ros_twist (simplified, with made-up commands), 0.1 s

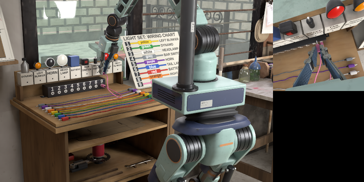R 611 146 123, 41 7 -91, 17 -99 0, 12. Camera -1146 883 530, 85 -45 -26, -46 -89 1

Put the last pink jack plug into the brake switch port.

twist: {linear: {x: 0.009, y: 0.001, z: -0.008}, angular: {x: 0.00, y: -0.01, z: -0.02}}
gripper: {position: 0.000}
